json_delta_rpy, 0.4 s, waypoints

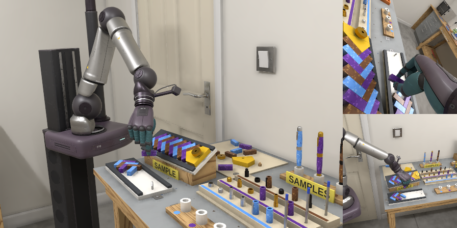R 494 -102 946, 0 0 -100, 58 -81 0, 3, tips 15 33 124, 16 57 125, 7 45 63, -11 43 56, -22 42 50. Base. Camera 1246 -856 1295, -64 74 -22, 76 65 -4

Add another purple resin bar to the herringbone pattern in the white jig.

{"arm": {"position": {"x": -6.9, "y": -32.1, "z": -29.9}, "rotation": {"roll": 0.0, "pitch": 0.0, "yaw": -12.2}, "grip": 0.00, "thumb": {"thumb_x": 0.9, "thumb_y": 13.2, "thumb_z": -4.2}, "index": {"index_x": 2.0, "index_y": -12.7, "index_z": -4.7}, "middle": {"middle_x": 0.0, "middle_y": 0.0, "middle_z": -0.1}, "ring": {"ring_x": 0.3, "ring_y": -0.6, "ring_z": 0.2}, "little": {"little_x": 0.8, "little_y": -1.0, "little_z": 0.7}}, "base": {"forward": -0.3, "left": -0.6, "turn_left": 0.0}}
